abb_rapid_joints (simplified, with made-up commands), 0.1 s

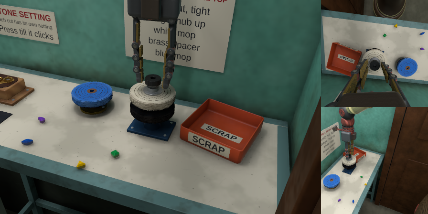R joints -5 33 23 69 0 55 158, 730 61 143, 1 1 -100, -45 89 0, 44. Torso joints 263. Camera 292 -268 424, 68 48 -55, 59 -81 3
MoveAbsJ [-4.8,32.8,22.7,69.1,0.4,54.6,157.6], v10, fine, tool0;
g_MoveTo 43.5;
Set_torso [263.2];

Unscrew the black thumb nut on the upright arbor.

MoveAbsJ [-4.8,32.7,22.7,69.1,0.3,54.6,168.8], v10, fine, tool0;
g_MoveTo 22.5;
